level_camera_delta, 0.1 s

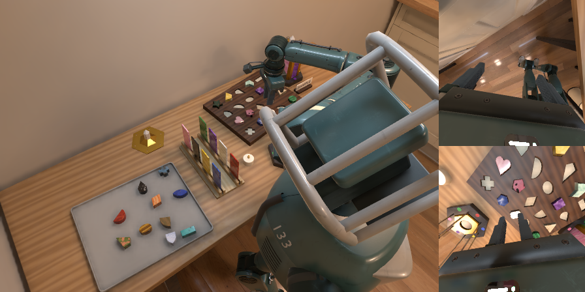R 176 801 852, -1 100 1, -25 -1 97, 26. L -109 689 -56, 0 100 0, 10 0 100, 110. Base. Camera 922, 0 78 62, 100 0 0

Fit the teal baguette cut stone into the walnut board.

R459466474499498500500 L499501500 B500500500
